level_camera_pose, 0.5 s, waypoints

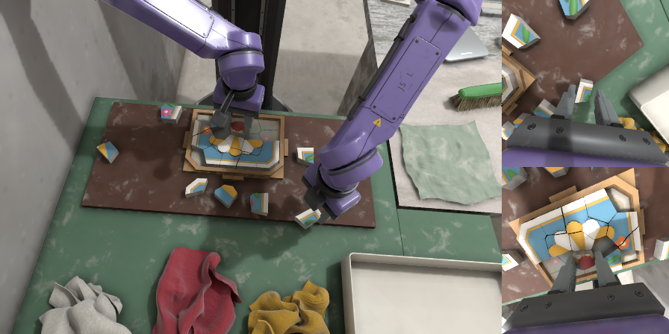R 2 641 453, 0 100 1, -97 0 22, 36. L 166 640 254, 0 100 0, 56 0 -83, 37. Camera 704, 4 88 47, 100 -5 0
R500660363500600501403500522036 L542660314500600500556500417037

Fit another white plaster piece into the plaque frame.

R500662363500600501403500522051
